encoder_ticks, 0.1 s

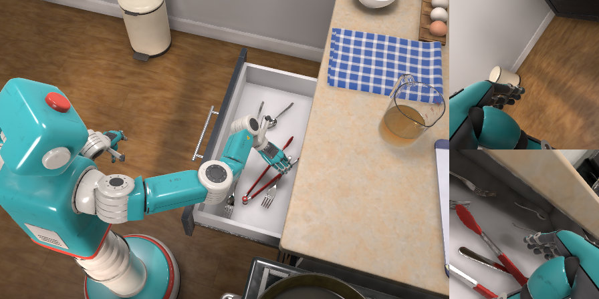R joints 67 60 -71 60 35 -88 125, 358 -466 814, 16 -22 -96, -43 -89 13, 63, tips 10 -8 81, 14 70 82, 3 70 83, -8 70 80, -18 68 68. L joints 14 -5 -50 133 -26 -115 34, 254 -16 827, -5 0 -100, -100 0 5, 63, tips 10 8 81, 14 -69 82, 3 -70 83, -8 -70 80, -19 -69 68. Torso joints 291. Camera -179 -458 1843, 45 13 -88, 28 -96 0
2813,2733,1241,2735,2446,1051,3472,63,10,-8,81,14,70,82,3,70,83,-8,70,80,-18,68,68,2204,1988,1480,3557,1748,736,2429,63,10,8,81,14,-69,82,3,-70,83,-8,-70,80,-19,-69,68,291

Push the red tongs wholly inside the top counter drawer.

2817,2735,1233,2736,2450,1052,3473,63,10,-8,81,14,70,82,3,70,83,-8,71,80,-19,69,68,2204,1988,1480,3557,1748,736,2429,63,10,8,81,14,-69,82,3,-70,83,-8,-70,80,-19,-69,68,291
